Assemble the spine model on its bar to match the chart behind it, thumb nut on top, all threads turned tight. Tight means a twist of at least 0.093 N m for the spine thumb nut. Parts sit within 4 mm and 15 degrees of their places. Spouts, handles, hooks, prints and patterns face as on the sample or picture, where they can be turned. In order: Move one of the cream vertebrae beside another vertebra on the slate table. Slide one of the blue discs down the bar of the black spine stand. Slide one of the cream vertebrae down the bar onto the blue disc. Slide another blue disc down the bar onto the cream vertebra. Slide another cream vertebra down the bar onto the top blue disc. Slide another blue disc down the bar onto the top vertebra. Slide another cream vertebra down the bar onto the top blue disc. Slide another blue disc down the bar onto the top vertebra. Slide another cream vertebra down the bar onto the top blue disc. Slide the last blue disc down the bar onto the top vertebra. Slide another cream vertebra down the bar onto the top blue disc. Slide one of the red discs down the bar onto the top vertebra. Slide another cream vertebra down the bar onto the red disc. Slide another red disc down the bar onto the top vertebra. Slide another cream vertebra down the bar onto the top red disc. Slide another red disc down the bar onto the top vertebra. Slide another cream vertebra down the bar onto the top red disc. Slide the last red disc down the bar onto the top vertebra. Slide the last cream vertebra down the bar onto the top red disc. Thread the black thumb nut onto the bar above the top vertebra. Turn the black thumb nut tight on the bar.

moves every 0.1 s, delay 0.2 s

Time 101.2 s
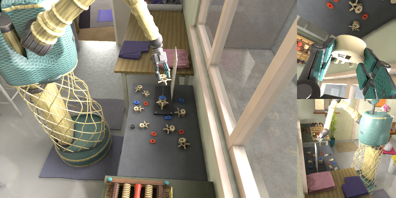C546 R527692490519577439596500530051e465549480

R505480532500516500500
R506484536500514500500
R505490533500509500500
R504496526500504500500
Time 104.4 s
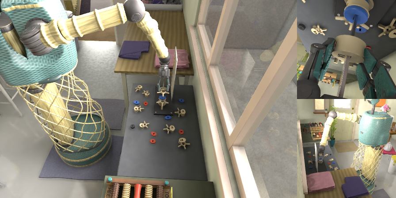C546 R532744512497576435600500495051e485600505

R500518501
R499511501
hold
R499501500
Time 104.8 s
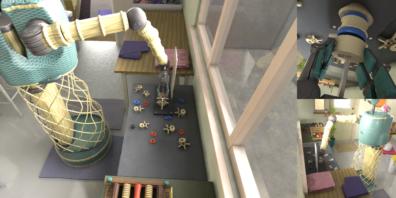C546 R532757512497576435600500495051e487611508

R499501500501500500500
hold
hold
R499501500500500500515
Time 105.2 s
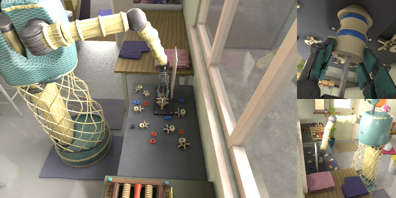C546 R532758512498576436600499495051e487611507

hold
hold
hold
R500498502
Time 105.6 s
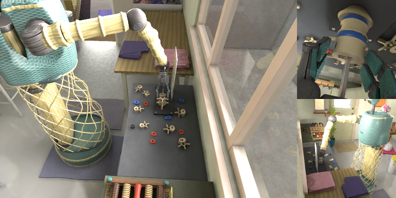C546 R531759512498577436600499496066e487612508

R501489510
R501479518
R501472523
R500472523
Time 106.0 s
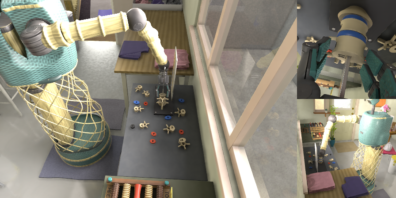C546 R532757514497577436600499495066e487610508

R496479522
R489489520500501501507e495491513
R477500521
R466507522500501500500
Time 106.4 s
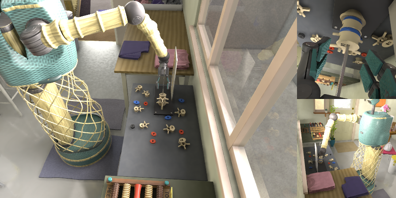C546 R531746524498577436600499496066e485603511

R459514518500503500500
R455519512500506500500
R453524505500507500500
R455526500500507500500e499511509
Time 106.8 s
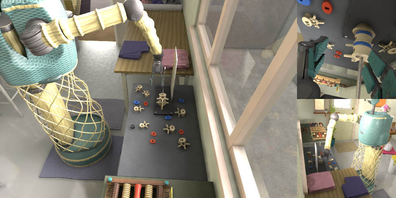C546 R518748532496577436600500493073e483602518

R457529496500506501500e500515508
R460531493500506501500e501519506
R462533492500507500500
R465530493501506500500
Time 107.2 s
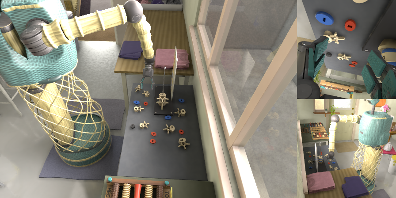C546 R501758533491577436599499484073e482607522

R471523495501504501500
R479515496
R488507498500501500500
hold
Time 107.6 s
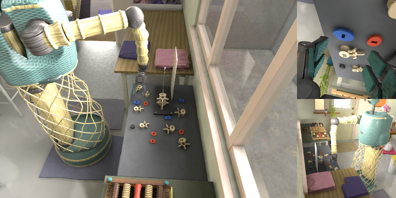C546 R484772530484577438597500475073e483616524

hold
hold
hold
R500500500
hold
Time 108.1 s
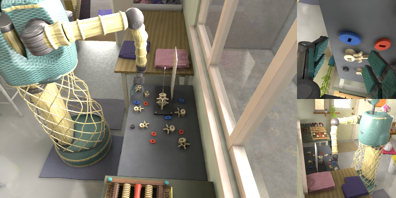C546 R481774529484577438597500475073e483617524

R500501499
hold
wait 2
R499507494
R497516488
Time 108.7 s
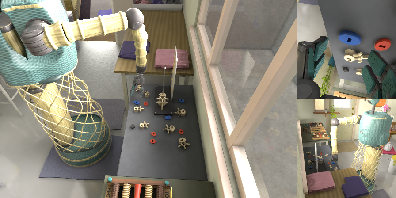C546 R481774529484577438597500475073e483617524

R496520484
R496518485
R497514488
R497511491e500509501
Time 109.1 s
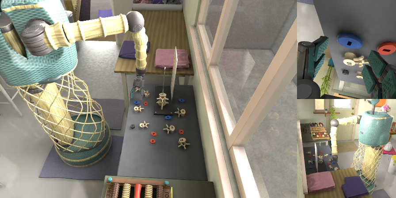C546 R480780525483577438597500475073e484622523

hold
R500501499
hold
R500500500500500500474
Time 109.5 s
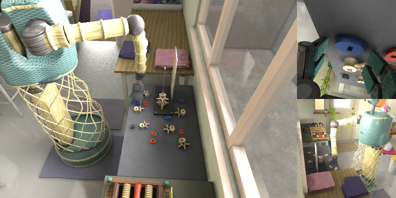C546 R479785521483577438597500475073e484626522

hold
R499501499
hold
hold
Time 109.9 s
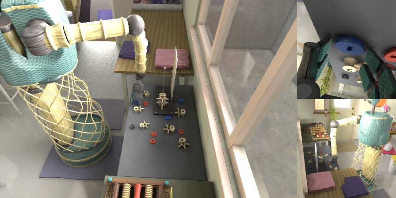C546 R479785521484577438597500475064e484626522

R500500500
hold
hold
R501488500
R502474499
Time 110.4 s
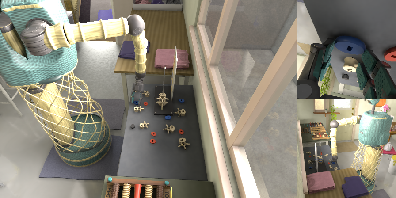C546 R479785521484577438597500475052e484625522

R506460498500499500500
R508452498e498456492
R510448498500498500500e496453492
R511448497e495454489
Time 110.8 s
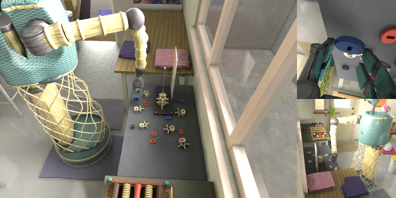C546 R480775520484577438597500475052e484616520

R512448497499498501500e493455489
R514447497499497501500
R515448497499497500500
R515448498499497500500
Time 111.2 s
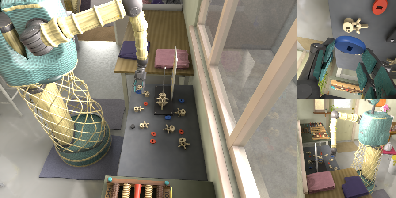C546 R485752519486577438598500478052e482595516

R515449497
R516449497500498500500e487462484
R518449498500497500500e485462485
R519449498499497500500e485465485
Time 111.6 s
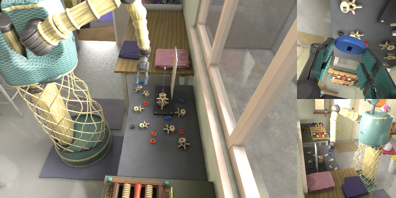C546 R492727518489577437599500483052e477576508

R519451498499497501500e485469484
R521451498500497501500e485471484
R524452498500497500500
R527454497
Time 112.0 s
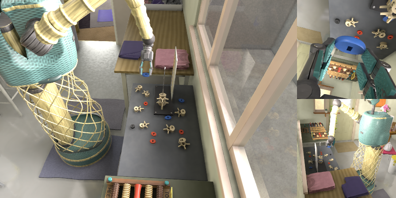C546 R500705517492577437599500488052e471561501

R532458497499498500500
R537462496499497500500
R541472494499497500500
R542482493e504504496
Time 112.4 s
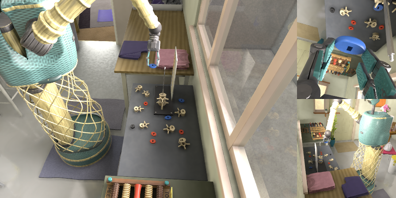C546 R513686516494577437600500492052e465551494

R536492493500498499500e506508499
R526499495500499499500e506508499
R513501497e504506500
hold
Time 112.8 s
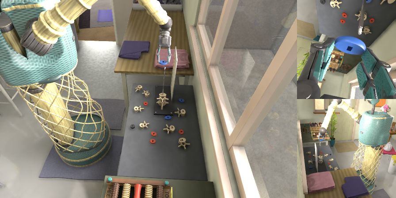C546 R529679513496577436600500494052e466552491

hold
hold
hold
hold
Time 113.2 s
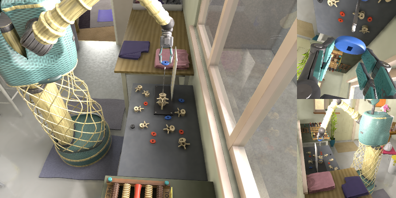C546 R531679512497577436600500494052e467553491

R500509501
R500518501500499500500
R500520501
R501515501
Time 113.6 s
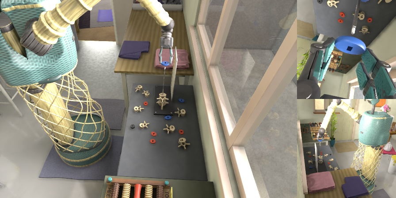C546 R531680512496577436600500494052e468554491

R500512500
R499513500
R500518500
R500523500
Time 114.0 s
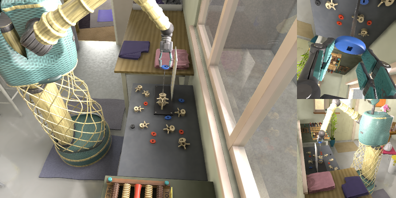C546 R532688512497577436600500495052e471559492

R500532500e510520509
R500539501e512525511
R500544501e514530510
R500545500e513530509
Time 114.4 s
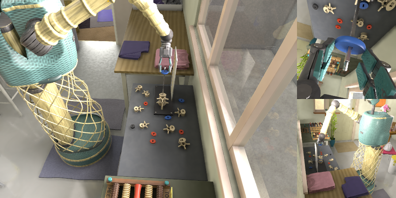C546 R532700512497577436600500495052e474565495

R499545500e512531509
R499543501e511531508
R500543500e511533508
R500544500e510534509
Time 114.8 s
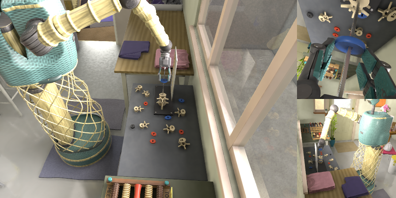C546 R532720512496577436600500495052e480579499

R499544500e510536508
R500543501e508534507
R500537500e506530507
R499529500e504524506
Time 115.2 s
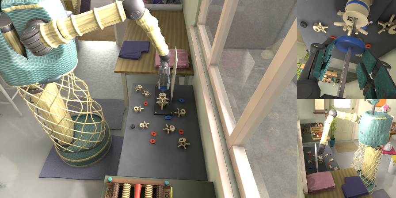C546 R532739512496577436600500495052e484594503

R499519501e503517503
R499512501e502511502
R500505500e501505501
Re500500499
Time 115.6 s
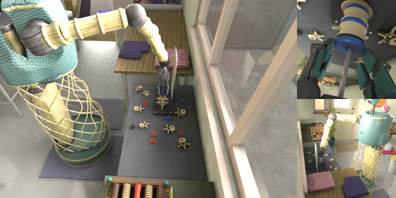C546 R532750512497577436600500495052e486605505

hold
hold
R500501500500500500515
hold
R500501500
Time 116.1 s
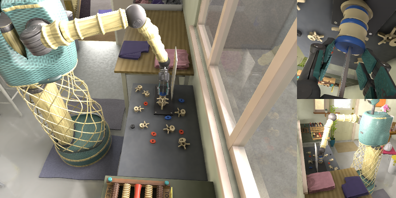C546 R532751512497577436600500495052e487606505

hold
R500494504
R500485512
R501474521
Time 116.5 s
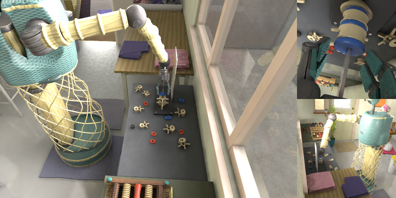C546 R532752512497577436600500495067e487606505

R501466528
R501467528e493480511
R501474522e494485511
R501484513e496490505
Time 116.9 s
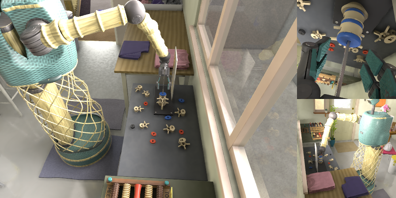C546 R532744519497577436600500495067e485600508

R501493505e499497502
hold
hold
hold
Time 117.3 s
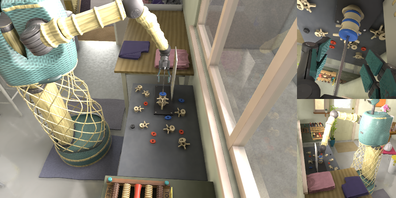C546 R533734527497577436600500495067e483595510

R498486504500500500538
R496471505500498500500
R494459500501493500500
R491455493500488500500e485452491
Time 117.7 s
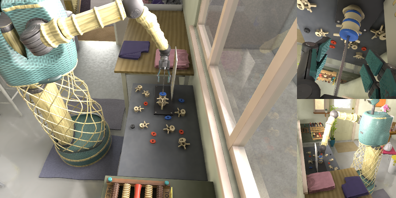C546 R532732527497577436600500495067e483594510

R492457489500485500500e482451491
R494463488500483501500
R496468487499482501500
R497469486499481500500
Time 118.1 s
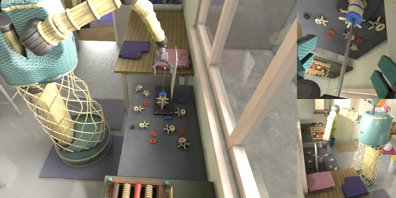C546 R529714525508577437599500511105e477575507

R497471486500481500500
R498470486500482500500
R499471485500482500500
R501471484500481500500e480468480
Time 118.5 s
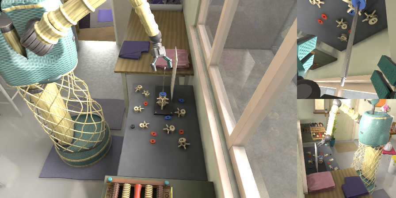C546 R528701519525577441592500539105e469558500

R502472484500481500500
R503471484500482500500
R504473483499482500500
R507474482499482500500
